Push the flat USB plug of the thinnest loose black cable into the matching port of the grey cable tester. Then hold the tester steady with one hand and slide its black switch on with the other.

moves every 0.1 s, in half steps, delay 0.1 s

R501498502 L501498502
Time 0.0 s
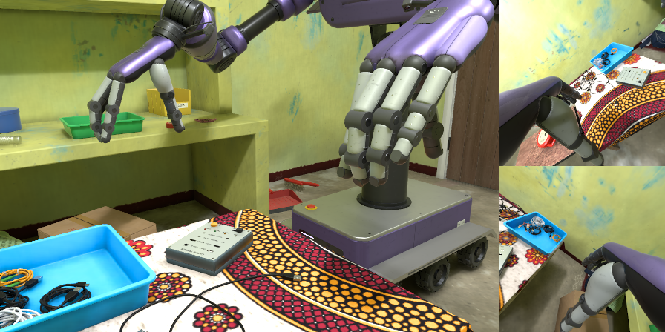C515 R429544503500600500417500445168t526482716i537682718m507683719r478684713l451681680e472494643 L556539399500600500584500555168t526518716i537318718m507317719r478316713l451319680e698506442

R501496502
L503496501
Re501506487 Le480510494
hold
Re498512486 Le476518491
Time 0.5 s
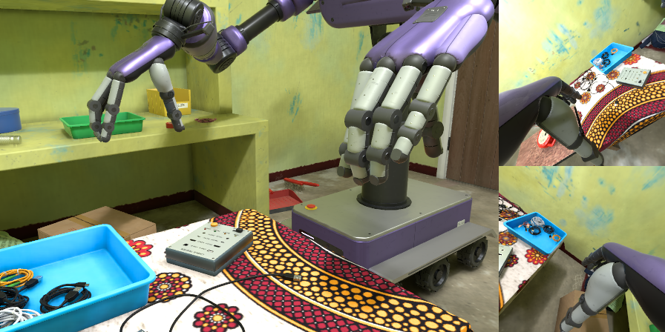C515 R429544503500600500417500445168t526482716i537682718m507683719r478684713l451681680e471494643 L556539399500600500584500555168t526518716i537318718m507317719r478316713l451319680e698506442

R502494499e495514485 Le475520487
R503496501e494518483 L503498501e475522487
Re494518483 Le474522485
Re494518481 Le471524484
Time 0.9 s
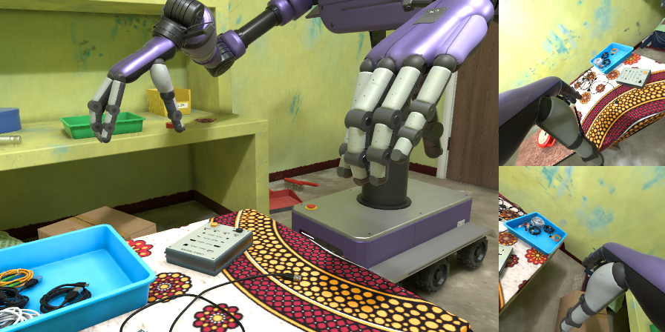C515 R429544504500600500417500445168t526481716i537682718m507683719r478684713l451681680e470498643 L556539399500600500584500555168t526518716i537318718m507317719r478316713l451319680e697510440

Re494522481 L503494501e471526484
Re492524482 Le472528482
R503496501e489524481 Le471528480
Re488526479 L500498500e469530479
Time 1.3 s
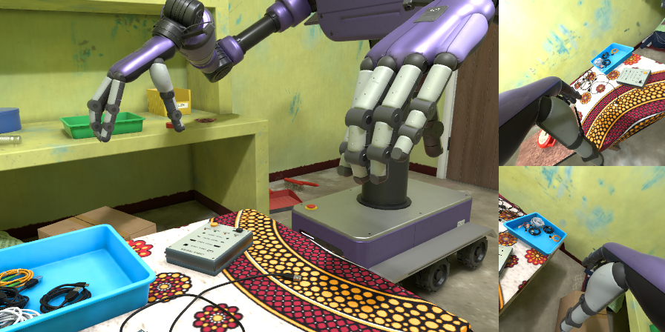C515 R429544503500600499417500445168t526481716i537682718m507683719r478684713l451681680e467503641 L557539399500600499584500555168t526518716i537318718m507317719r478316713l451319680e696515437

Re490528478 Le469530479
Re490526478 Le469530479
Re490526478 Le470530481
Re490526478 Le470528481
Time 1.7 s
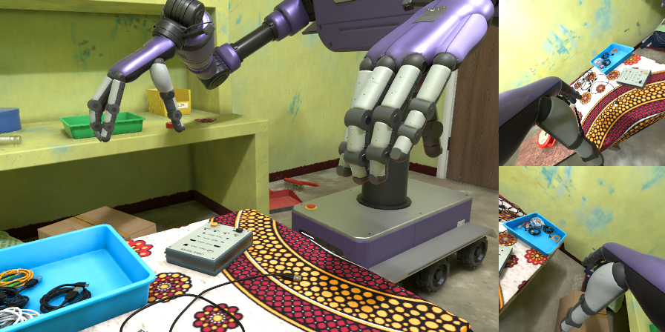C515 R429544504500600499416499445168t526482716i537682718m507683719r478684713l451681680e464509639 L556539399500600500583500555168t526518716i537318718m507317719r478316713l451319680e693520433

Re490526478 Le470528481
Re490526478 Le470528481
Re490526478 Le470528481
Re488526479 Le470528481
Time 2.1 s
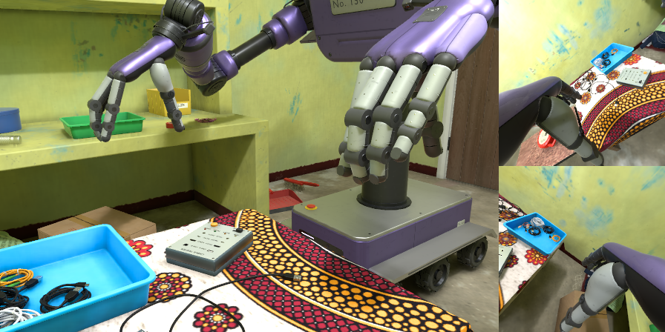C515 R429544504500600499416500445168t526481716i537682718m507683719r478684713l451681680e461516637 L556539399500600499584500555168t526518716i537318718m507317719r478316713l451319680e690526429

Re488526479 Le469528479
Re488528479 Le471528478
Re490528478 Le469528479
Re490526478 Le470528481
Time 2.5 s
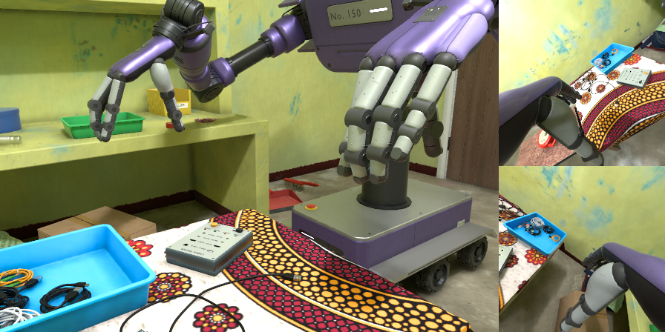C515 R429544504500600499417500445168t526482716i537682718m507683719r478684713l451681680e458521634 L556539399500600500583500555168t526518716i537318718m507317719r478316713l451319680e687531425

R500498500e490526478 Le470526481
Re488526479 L503500501e470526481
R502500499e489526481 Le470526481
Re492522482 Le473522484
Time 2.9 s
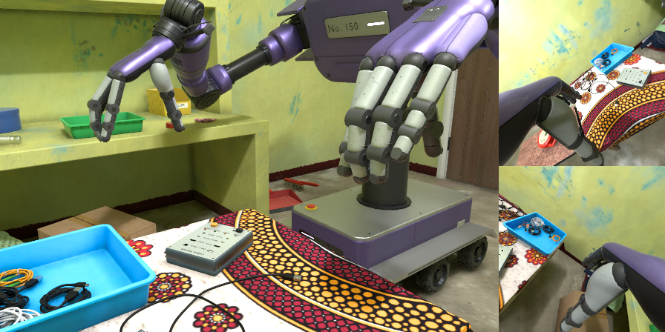C515 R429544504500600500416500445168t526482716i537682718m507683719r478684713l451681680e455527630 L556539399500600499584500555168t526518716i537318718m507317719r478316713l451319680e683536421

Re495516485 L500498500e477516488
R503498501e497514488 Le479514492
Re499514492 L503502501
hold
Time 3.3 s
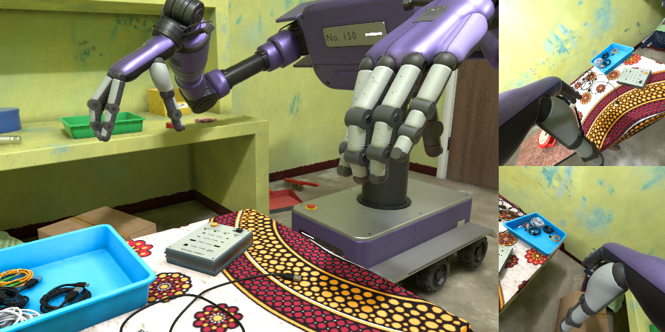C515 R429543503500600500417500445168t526481716i537682718m507683719r478684713l451681680e453530628 L556539399500600499583500555168t526518716i537318718m507317719r478316713l451319680e680539418

R500502500
hold
R501500502
hold
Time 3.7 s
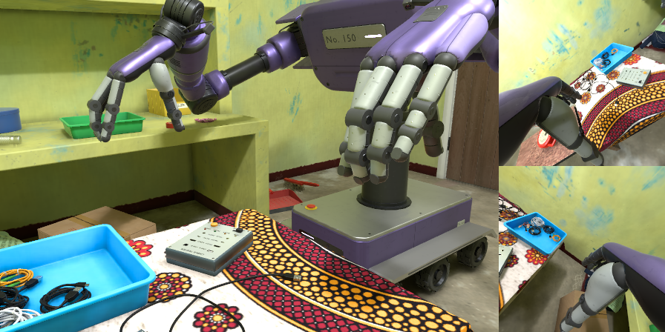C515 R429544503500600500417500445168t526481716i537682718m507683719r478684713l451681680e453531627 L557539399500600500584500555168t526518716i537318718m507317719r478316713l451319680e680540418

L501500502
hold
hold
Li499500500m500509500r500501500
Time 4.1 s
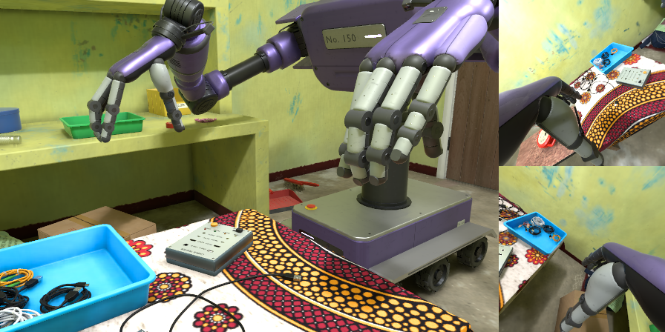C515 R429544504500600500417500445168t526482716i537682718m507683719r478684713l451681680e453531627 L556539399500600500584500555168t526518716i537318718m507317719r478316713l451319680e680540418

Li495500500m500550492r500531501l501510505
Li492500499m502592456r501583481l505554510
Li492500499m503587426r504607429l512603480
Li496499500m501550425r504573412l511598429
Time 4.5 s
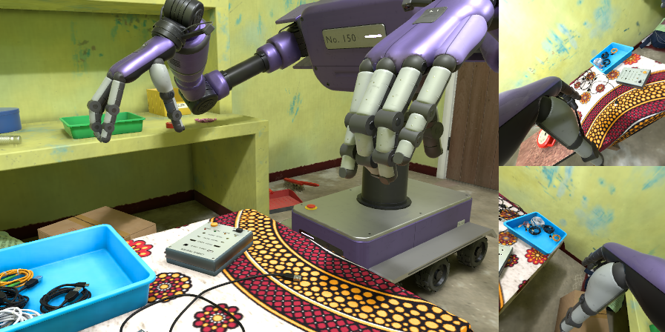C515 R429544504500600500417500445168t526482716i537682718m507683719r478684713l451681680e453531627 L556539399500600500584500555146t526519716i532318718m509374707r478356712l453338688e680540418

Li496499500m501515463r503526430l505551423
Lm501504488l501507452
Li499498499m501501494l501497482
Lr500500496l501498494
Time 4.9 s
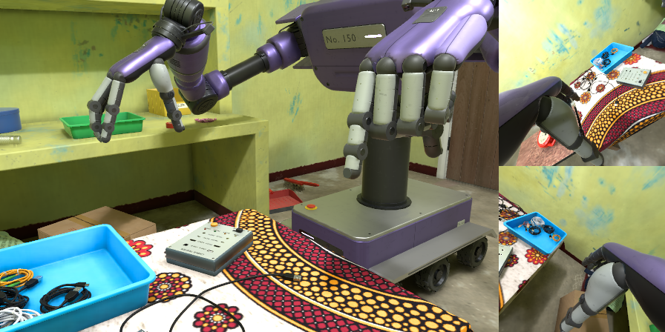C515 R429544504500600500417500445168t526482716i537682718m507683719r478684713l451681680e453531627 L556539399500600500583500555121t526519716i527319718m510424637r482430620l462433613e680540418

Lt500499500i500503501l501499495
L501500502500502500500t500491501i500516502
L496502502500506500500t500487501i500519502
L493508503502514499500t500484501i500514501
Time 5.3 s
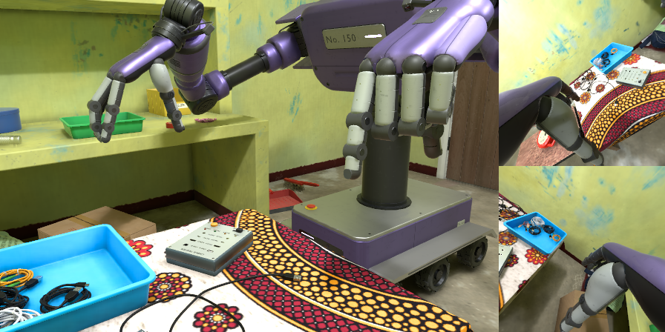C515 R429544504500600500417500445168t526482716i537682718m507683719r478684713l451681680e453531627 L556539399500600500584500554116t527516717i526324719m511424631r482430616l462431605e680540418

L489512505502522499500t500487500i500512500
L483518506502526499500t500487500i500512500
L478522505503532501500t500487500i500511500
L478524505504534500500t500487500i500511500e472518501
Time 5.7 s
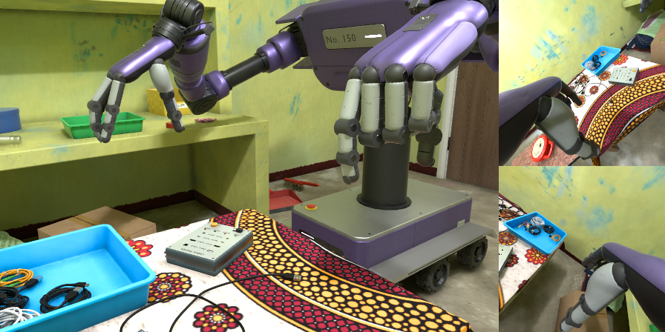C515 R429544504500600500417500445168t526482716i537682718m507683719r478684713l451681680e453531627 L553542400502600501591498540087t527497717i527345720m511424631r482430616l462431605e679540418

L479522507504534500500t500488500i500512500e467518499
L477522508503534501500t500489500i500511500e465516500
L477522508503534501500t500489500i500512500
L477522508503534501500t500490500i500512496
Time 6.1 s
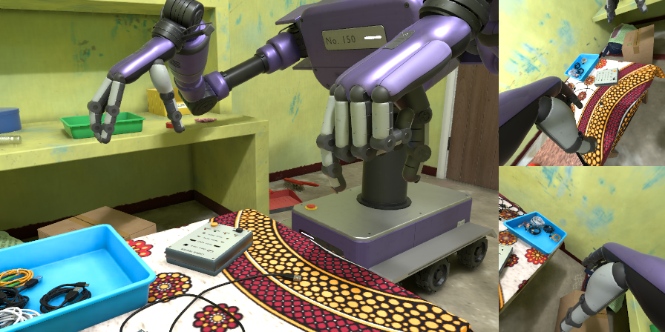C515 R429544504500600500417500445168t526482716i537682718m507683719r478684713l451681680e452532627 L548548401505600503599494513064t527481717i527359720m511424631r482430616l462431605e673542417

L477524508503534501500t500490500i500512490
L476522506503532501500t500491497i501511483
L477522508503532501500t500490491i502511483
L477522508503534501500t500491486i502510489
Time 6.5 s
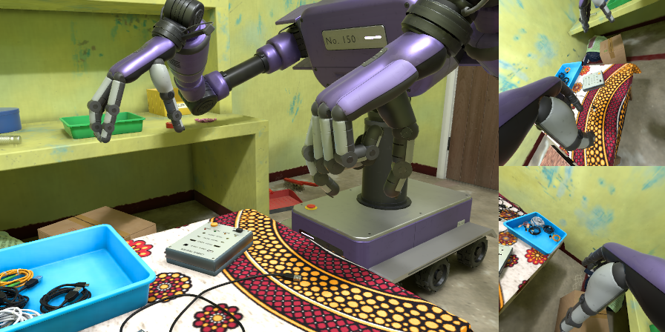C515 R429544503500600500417500445168t526482716i537682718m507683719r478684713l451681680e453532627 L543553403508600503599493485042t527468717i527376709m511424630r482430616l462431605e665542416

L475522509503534501500i502510496
L477524508503532501500t500498495
L475522509502532499500t502494494i501506499
L475522509502534499500t503488492e450480492
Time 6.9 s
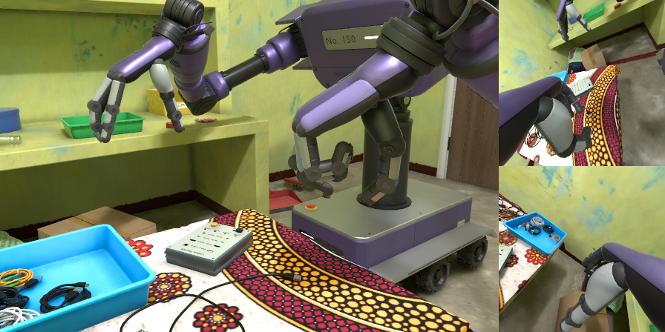C515 R429544504500600500417500445168t526482716i537682718m507683719r478684713l451681680e453532627 L537559404509599504590493457027t527459703i530388698m511424630r482430616l462431605e655543416

L475520507502534499500t502488493i500502500e457468486
L478520505502532499500t501492497e457466486
L477522508503532501500t499506502e452472491
L477522508501532502500t500498500e448472492
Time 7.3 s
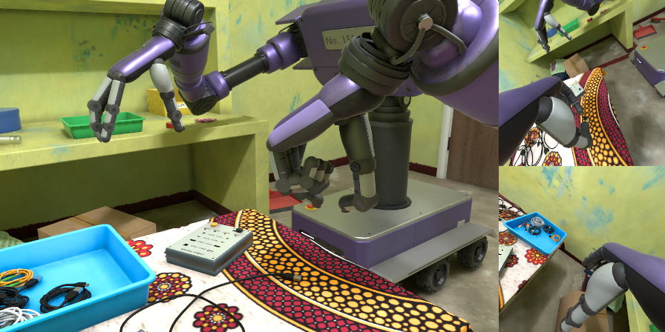C515 R429544503500600500417500445168t526482716i537682718m507683719r478684713l451681680e453532627 L532564406513599503574492433014t529447696i530390698m511424630r482430616l462431605e645536413

L477520508501532502500t500497499e444474497
L477520508503532501500e442468497
L475522509503532501500e439462496
L475522509500532500500t500499500e433468502
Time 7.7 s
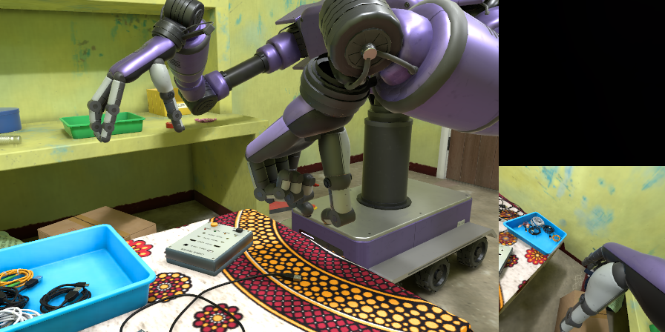C515 R429544504500600500417500445168t526481716i537682718m507683719r478684713l451681680e453531627 L526570407515599502553494415012t529446696i530390698m511424630r482430616l462431605e635528411

L477520508500534500500e430468505
L478520510500534500500e428462506
L477520508500532500500e424458507
L475520509500532500500e422460513
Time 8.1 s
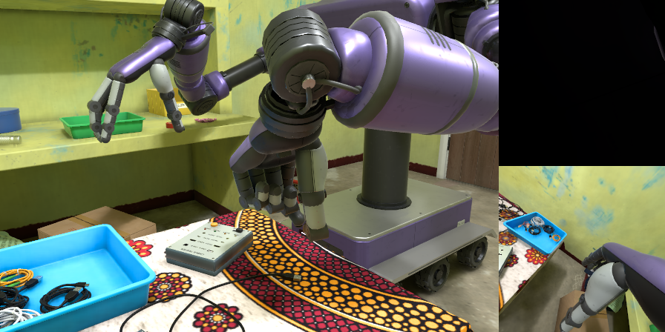C515 R429544504500600500417500445168t526482716i537682718m507683719r478684713l451681680e453532627 L521576409517599500527496404012t529445696i530390698m511424630r482430616l462431605e622520411

L477522508500534500500e419460519
L476522511500532500500e414472528
L475522509500532500500e411482535
L474526511499532498500e411482542
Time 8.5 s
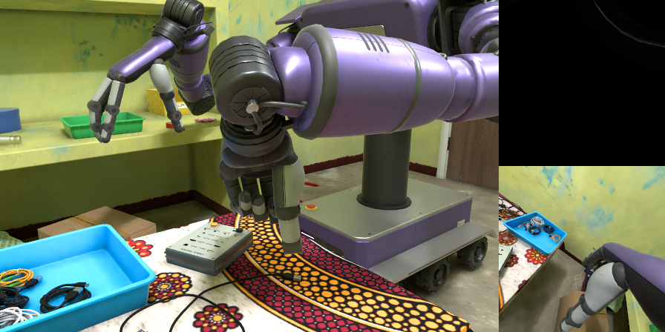C515 R429544504500600500417500445168t526482716i537682718m507683719r478684713l451681680e453531627 L516581410518598498500498400012t529445696i530390698m511424630r482430616l462431605e607511414

L476528511497530499500e410488544
L476524511497526499500e416492548
L481518511497524499500e422488546
L486518508496518500500e435492540
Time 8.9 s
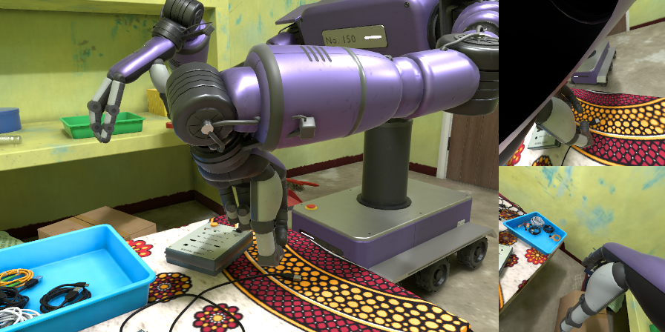C515 R429544503500600500417500445168t526482716i537682718m507683719r478684713l451681680e453531627 L510588412518598497477501403012t529445696i530390698m511424630r482430616l462431605e592507421

L492510506496512500500e450500535
L496502506
hold
hold
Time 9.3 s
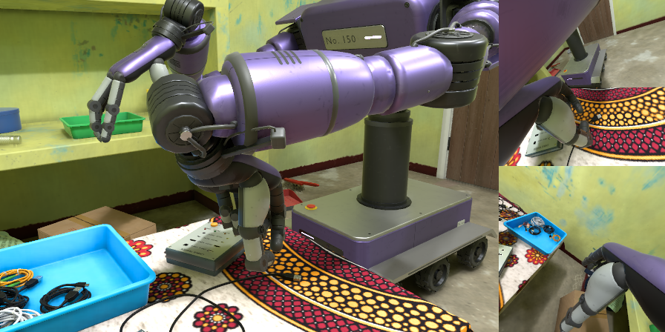C515 R429544504500600500417500445168t526481716i537682718m507683719r478684713l451681680e453531627 L507590413519598494467501406012t529445696i530390698m511424630r482430616l462431605e585505425

hold
hold
hold
hold
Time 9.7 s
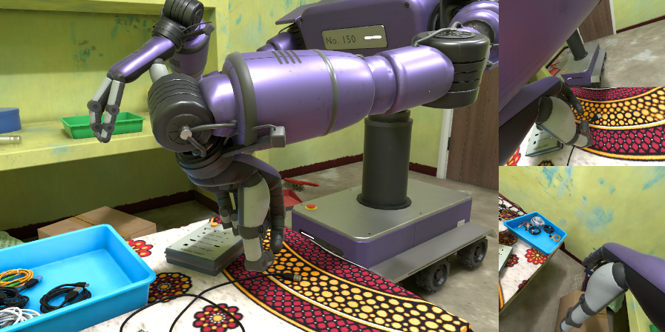C515 R429544504500600500417500445168t526482716i537682718m507683719r478684713l451681680e453531627 L507591413518598493467500406012t529445696i530390698m511424630r482430616l462431605e586505424

L503498503
hold
hold
L503498503
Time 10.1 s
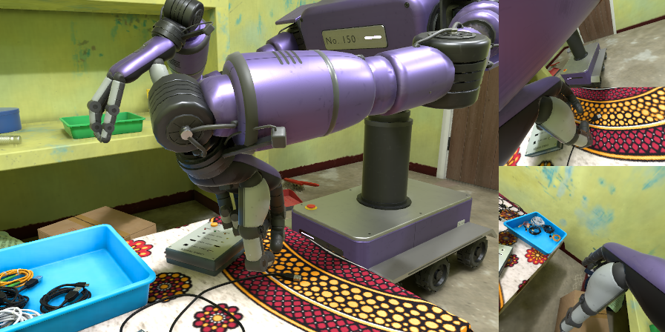C515 R429544504500600500417500445168t526482716i537682718m507683719r478684713l451681680e453531627 L507591413518598494467500406012t529445696i530390698m511424630r482430616l462431605e586505424

L509502500
L514506498
L521510497
L524514496
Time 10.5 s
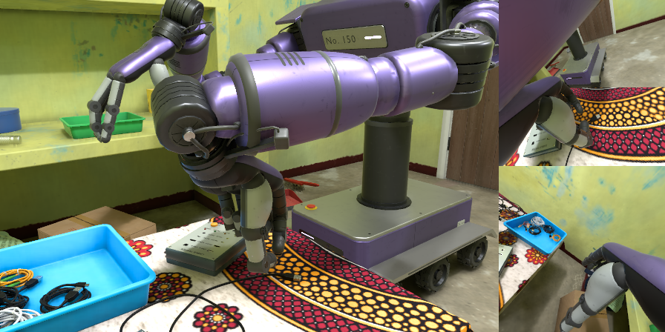C515 R429544504500600500417500445168t526482716i537682718m507683719r478684713l451681680e453531627 L509592412518598493467500406012t529445696i530390698m511424630r482430616l462431605e588506423

L526516495
L525514493
L518512496
L511512500
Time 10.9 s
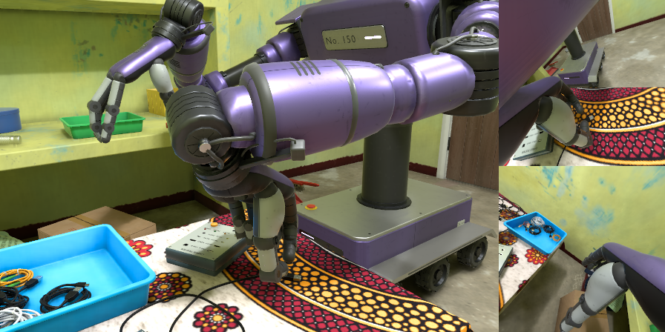C515 R429544503500600500417500445168t526482716i537682718m507683719r478684713l451681680e453532627 L514595411518598493467499406012t529445696i530390698m511424630r482430616l462431605e594508420

L506512499
L504510500500498500500
L503506501
L501504502
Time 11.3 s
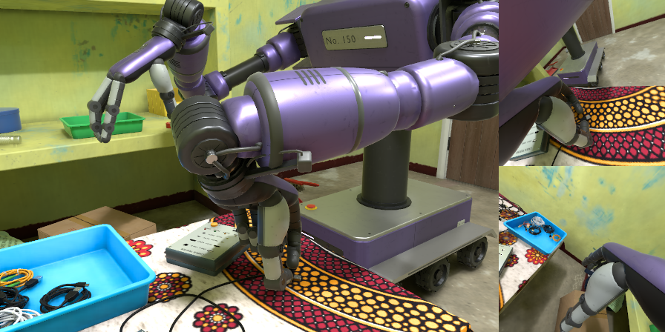C515 R429544504500600500417500445168t526482716i537682718m507683719r478684713l451681680e453532627 L515598410518598494468500405012t529445696i530390698m511424630r482430616l462431605e594510420

hold
hold
hold
L503500501
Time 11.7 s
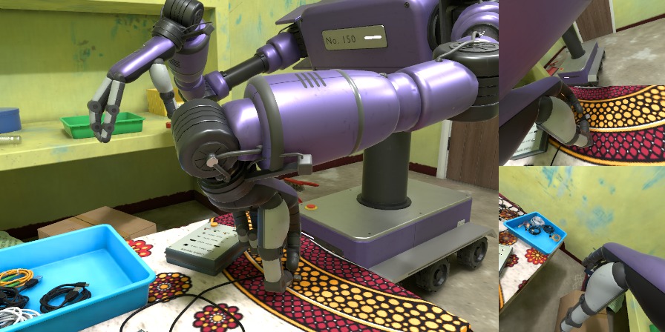C515 R429544504500600500417500445168t526482716i537682718m507683719r478684713l451681680e453532627 L515599410518598494468500405011t529445696i530390698m511424630r482430616l462431605e594510420

L503502501i499501500
hold
hold
Li500501500
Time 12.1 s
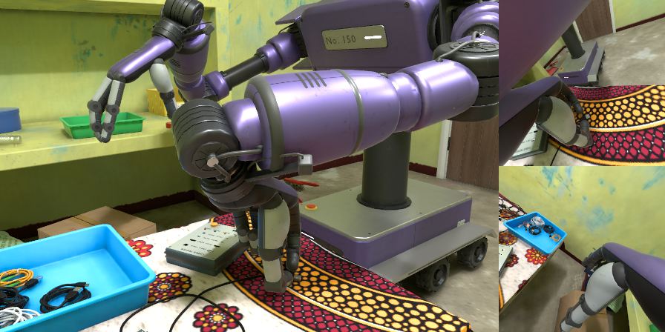C515 R429544504500600500417500445168t526482716i537682718m507683719r478684713l451681680e453531627 L515599410518598494468500405011t529445696i530390698m511424630r482430616l462431605e594511420

Lt500497500i500505500
Lt500496500
Lt500496500i500505500
Lt500497500i501505500
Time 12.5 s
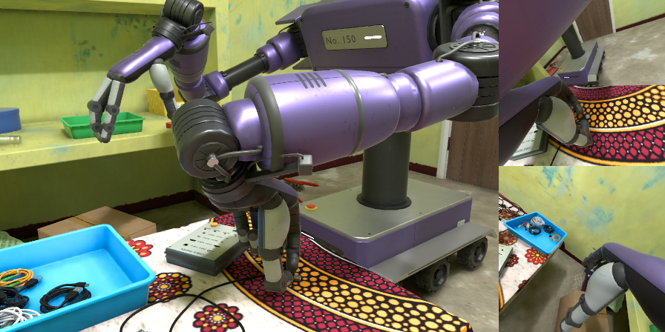C515 R429544504500600500417500445168t526482716i537682718m507683719r478684713l451681680e453532627 L515599410518598494468500405008t529442696i530393698m511424630r482430616l462431605e594511420

Lt500498500i501505500
Lt500498500i501505500
Lt500497500i500505500
Lt500497500i500505500
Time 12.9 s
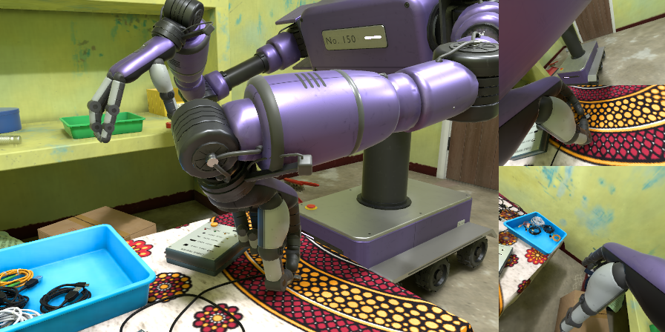C515 R429544504500600500417500445168t526482716i537682718m507683719r478684713l451681680e453532627 L515599411518598494468500405002t529439696i531397698m511424630r482430616l462431605e594511421

Lt500497500i500505500
Lt500496500i500505500
Lt500500499i500502499m500499500
Lt501497498i501505498m500499497r500499497l501500497
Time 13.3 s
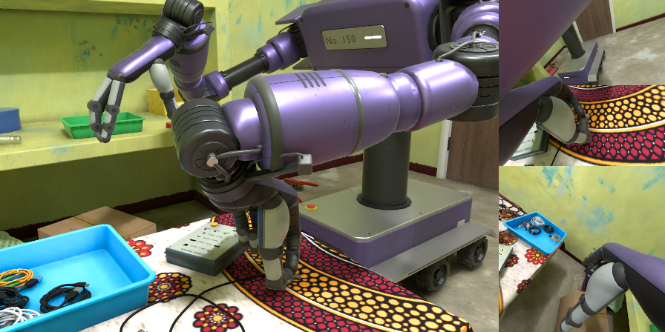C515 R429544504500600500417500445168t526482716i537682718m507683719r478684713l451681680e453531627 L515599411518598494468500405000t529437696i531400698m511424630r482430616l462431605e594511420

Lm500500495r500500495l501500495
Lt500496499m500500494r500500495
L503500501m500500495r500499496l500499496
Lm500500496r500498497
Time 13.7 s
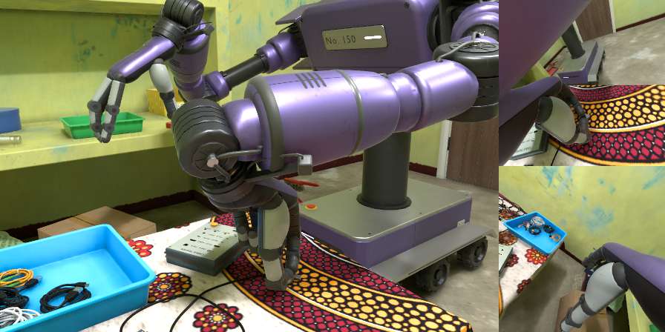C515 R429544504500600500417500445168t526482716i537682718m507683719r478684713l451681680e453532627 L515599410518598494468500405000t530436695i532401698m511424625r483430611l463431600e594511420

Lr500498497l501499498
hold
hold
L503498501
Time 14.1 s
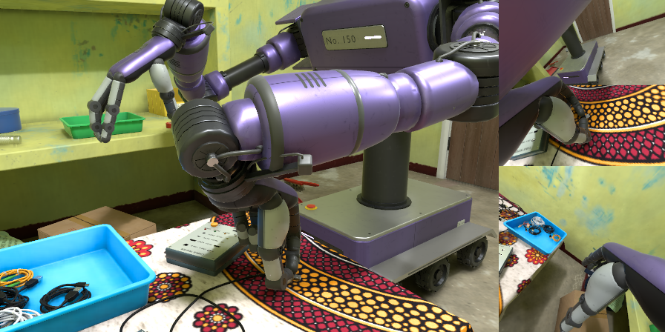C515 R429544504500600500417500445168t526482716i537682718m507683719r478684713l451681680e453531627 L515599410518598494468500405000t529436695i532401698m511424621r483428608l463430598e594511420

L503496501
L503492501
L503490501
L503488501
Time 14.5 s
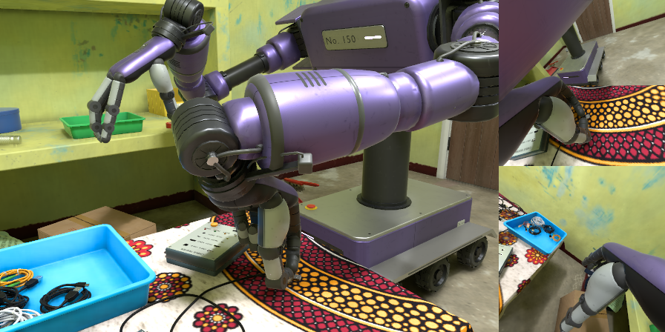C515 R429544504500600500417500445168t526482716i537682718m507683719r478684713l451681680e453532627 L515599410518598494468500405000t529436696i532402698m511424621r483428608l463430597e595510420

L502486504t501495498i500505498m500499498r500500498l500500498
L500484504499498503500
L497480503498494505500t501494498i501506498m500499496r499499497l500499497
L495474504495490509500i501506497m500500496r499498497e504490494
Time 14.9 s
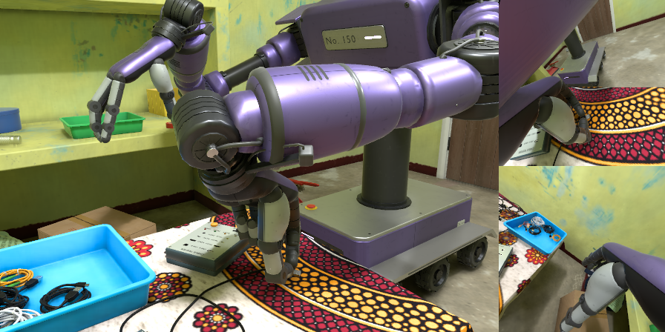C515 R429544504500600500417500445168t526482716i537682718m507683719r478684713l451681680e453531627 L515596411517598493468499405000t529436696i531402698m511423620r483428606l462430596e596509419

L492466506493486510500t501493498i501507497m500500496r499498497l501499497
L488460508493482514500t501492497i501508496m500499497r500498497
L484462507492478517500t501491496m500499497r500499497l501499497
L482470508491476519500t501490496i501509496m500499497r500499497
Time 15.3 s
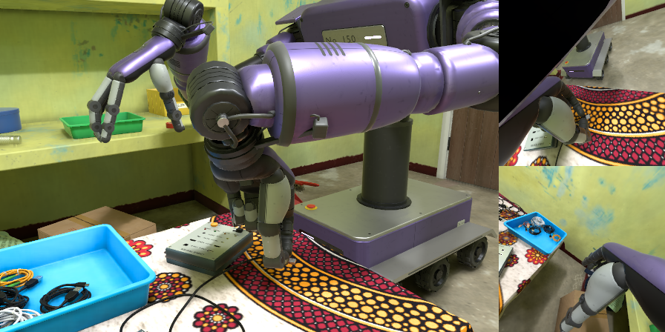C515 R429544504500600500417500445168t526482716i537682718m507683719r478684713l451681680e453531627 L512590411511599488479490403000t529436696i531402698m511423615r482427603l462428593e604506414

L476476511492476521500i502509496m500499497r499499497l500499498
L471482513493474523500
L468486512491474524500
L469488514489474525500m500500499r500499498l500500499
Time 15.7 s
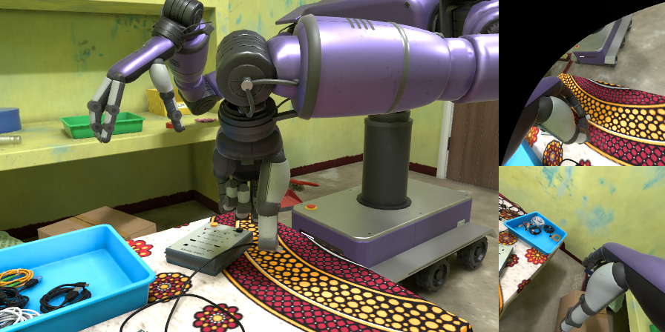C515 R429544503500600500417500445168t526482716i537682718m507683719r478684713l451681680e453531627 L506584413500598479500479402000t529436696i532402698m512421611r482426599l462427590e616505409

L467490515489474525500e532508492
L467488515489474525500
L467488515489476525500
L467492515489476525500
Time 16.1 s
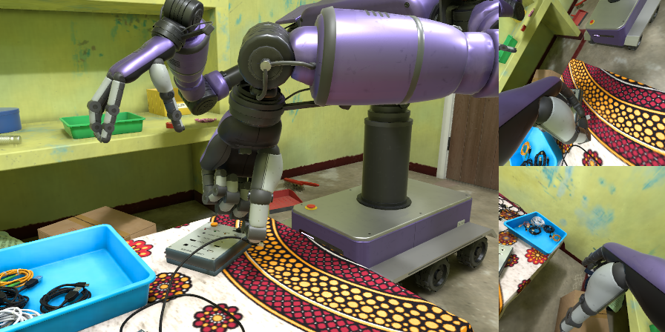C515 R429544504500600500417500445168t526482716i537682718m507683719r478684713l451681680e453531627 L497582415491594466526469408000t529436696i532402698m512421610r482425598l461427589e625504406

L467492515489476525500
L467490515487476525500
L465490515487476525500
L466492517487478525500
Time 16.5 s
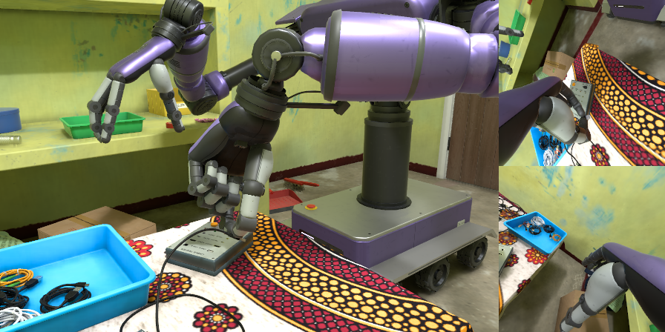C515 R429544504500600500417500445168t526482716i537682718m507683719r478684713l451681680e453531627 L490581416486588456546466418000t529436696i532402698m512421610r482425598l461427589e630505406

L470498516486480524500
L473502514487482521500
L475506513488484518500e486522508
L479512512491488515500
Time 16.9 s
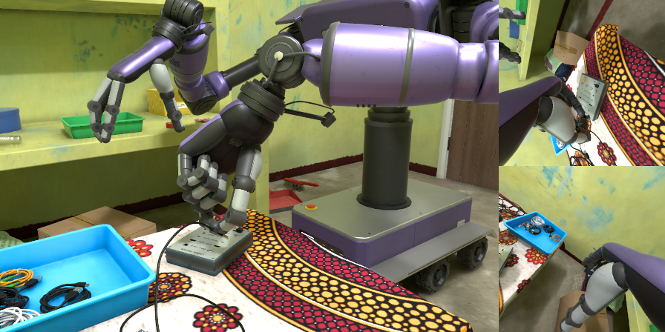C515 R429544504500600500417500445168t526482716i537682718m507683719r478684713l451681680e453531627 L482579418482580442569468435000t529436696i532402698m512421610r482425598l461427589e630508406

L483516510492490512500
L486518508494492511500
L490514507493494510500
L495508504
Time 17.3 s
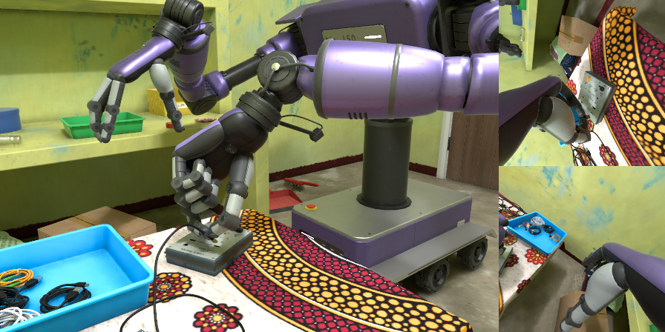C515 R429544504500600500417500445168t526482716i537682718m507683719r478684713l451681680e453531627 L477582420482575436578471444000t529436696i532402698m512421610r482425598l461427589e628512408

L497504503497500503500
hold
hold
hold
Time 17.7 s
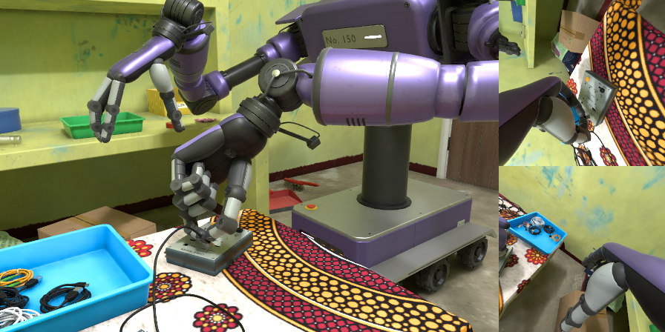C515 R429544503500600500417500445168t526482716i537682718m507683719r478684713l451681680e453531627 L476584420481573434580472446000t529436696i532402698m512421610r482425598l461427589e627514408

L502506499507500501500
L501512497513500501500
L501512497508500503500
L502508499498500505500
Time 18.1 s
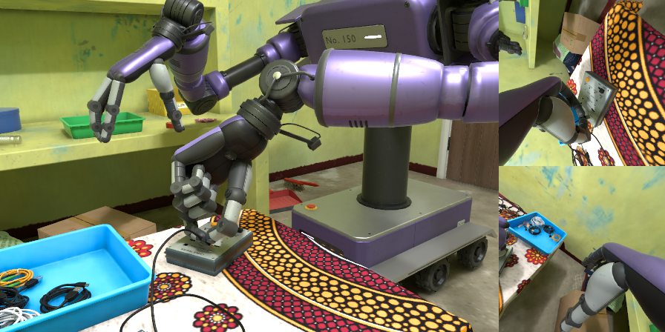C515 R429544504500600500417500445168t526482716i537682718m507683719r478684713l451681680e453531627 L476585420481575437580474445000t529436696i532402698m512421610r482425598l461427589e629514408

L503504501490500507500
L503504501486500508500
L502504504484498509500
L503502507482494513500
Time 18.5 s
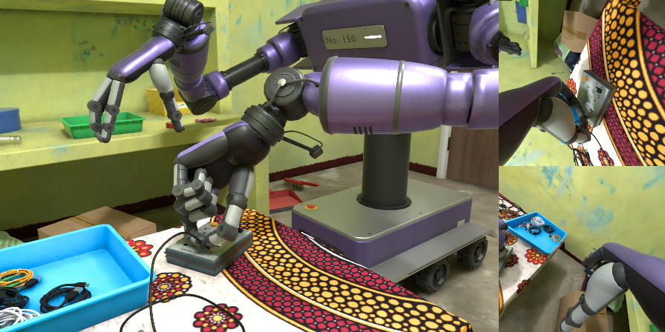C515 R429544504500600500417500445168t526482716i537682718m507683719r478684713l451681680e453531627 L476587420477572434581476446000t528436696i532402698m512421610r482425598l461427589e631517408

L504502509480494513500
L503502507480494513500
L503502507480494513500
L501502508478496514500e489538516
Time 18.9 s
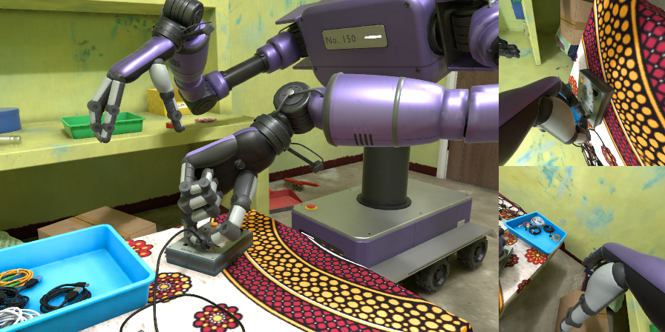C515 R429544504500600500417500445168t526482716i537682718m507683719r478684713l451681680e453531627 L476586420474560424586478454000t528436696i532402699m512421610r482425598l461427589e632523410

L503502507481496515500e493536514
L503502507481498515500
L503504507481500515500
L502504505481500515500
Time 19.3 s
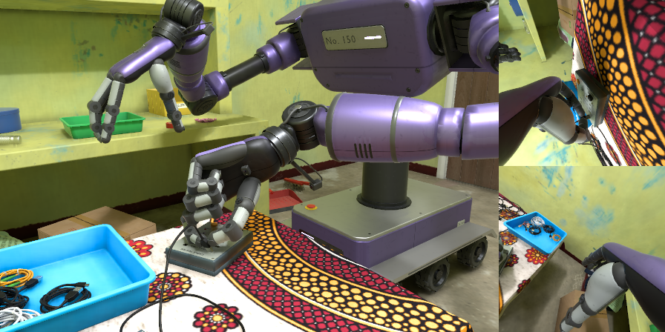C515 R429544504500600500417500445168t526482716i537682718m507683719r478684713l451681680e452532627 L476586421471548417589482459000t528436696i532402699m512421610r482425598l461427589e633530412

L503506507482500514500
L503504507482500514500
L502504505t503491496m500500499
L500504504495500504500
